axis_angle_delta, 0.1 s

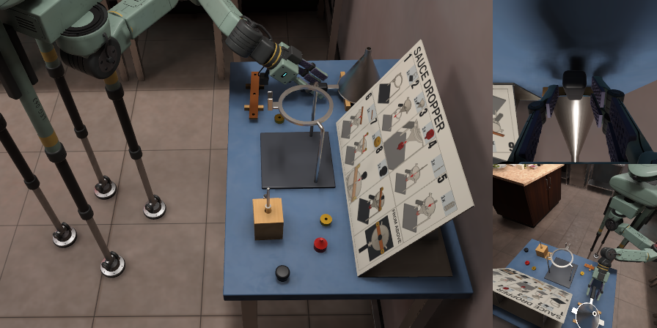R 738 257 913, 68 36 -64, -47 88 0, 46. Base. Camera 1066 -688 1859, -31 53 -79, 88 48 -3

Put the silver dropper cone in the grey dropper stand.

gripper: 0.6
base: 0.0 0.0 0.0
